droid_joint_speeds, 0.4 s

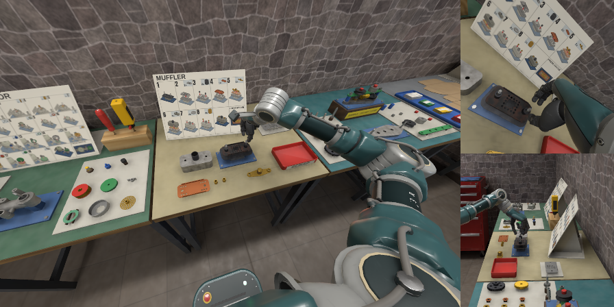R joints 62 60 -57 114 53 -78 49, 556 -221 124, 0 1 -100, 100 -1 0, 26, tips 15 26 125, 24 67 126, 6 67 125, -10 40 66, -21 39 60. Torso joints 688. Base. Head -16 49. Camera 128 -27 547, 63 -18 -75, -28 -96 0

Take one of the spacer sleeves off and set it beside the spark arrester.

[-0.17, 0.01, -0.10, -0.04, -0.17, 0.20, 0.06, 0.73, 0.000, 0.000, 0.000, 0.000, 0.000, 0.000, 0.000, 0.000, 0.000, 0.000, 0.000, 0.000, 0.000, 0.000, 0.000, 0.001, 0.000, 0.000, 0.000, 0.00, 0.00]
